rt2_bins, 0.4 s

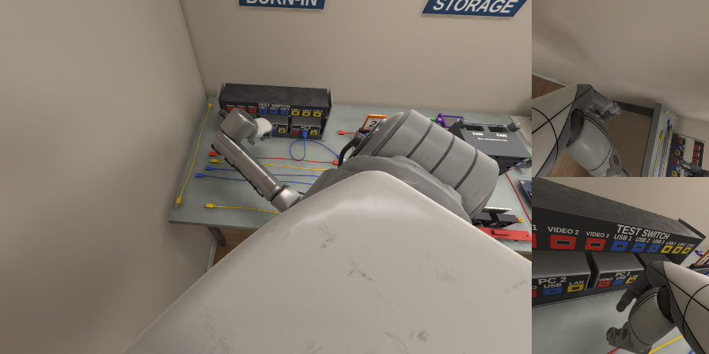R 524 -449 86, 20 -3 -98, -9 -100 1, 14, tips 15 29 134, 16 72 135, 7 46 80, -11 43 71. L 206 228 50, 33 -93 15, -67 -11 74, 104, tips 9 10 133, 25 -112 135, 6 -113 135, -11 -113 131. Base. Head -47 59. Camera 99 -48 751, 36 -38 -85, -73 -69 0

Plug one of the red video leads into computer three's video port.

0 162 165 124 128 128 184 219 128 128 128 128 128 128 128 128 128 128 128 128 128 128 128 128 128 128 0 128 128 128 128 128 128 128 128 128 128 128 128 128 128 128 128 128
